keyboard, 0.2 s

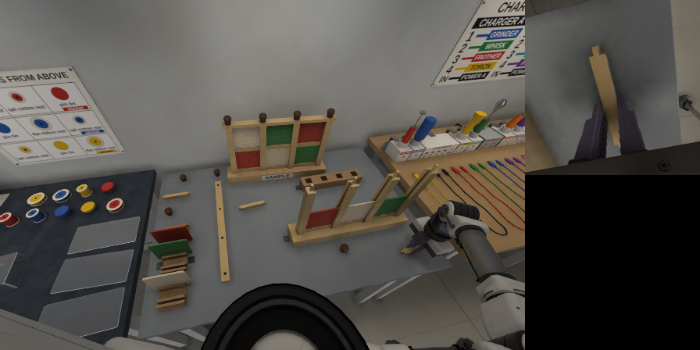R 522 716 303, 0 100 0, 19 1 -98, 13. Base. Head 14 48. Camera 1453, 0 74 67, 100 0 0

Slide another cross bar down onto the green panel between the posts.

> r3 x13
